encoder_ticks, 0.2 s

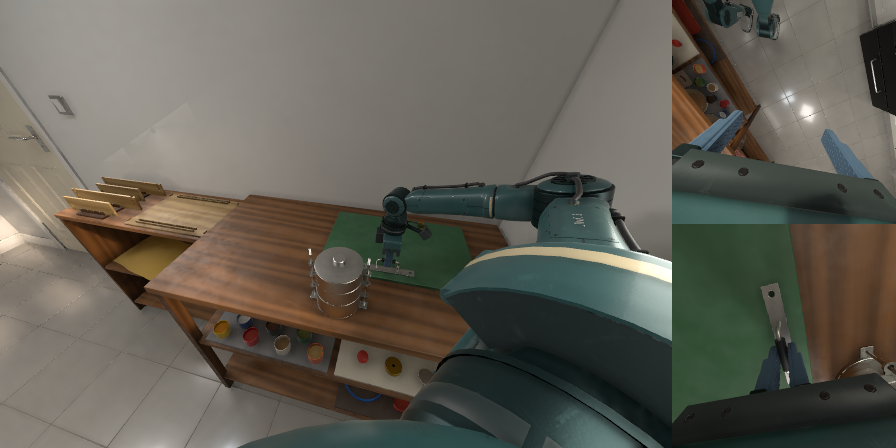R joints 77 82 -97 96 86 -71 -25, 387 -481 53, -1 -1 -100, -64 77 0, 12. L joints -21 127 34 110 124 -86 36, 388 309 334, 0 0 -100, 0 100 0, 110. Torso joints 424. Base. Head -38 36. Camera 98 -54 548, 64 -50 -59, -61 -79 0
2923,2979,946,3139,3024,1236,1769,12,1808,3488,2434,3298,3463,1075,2458,110,424,0,0,2048,1616,2457

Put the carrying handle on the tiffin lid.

2928,2982,950,3143,3025,1227,1769,0,1808,3488,2433,3298,3463,1075,2458,110,424,0,0,2048,1617,2457
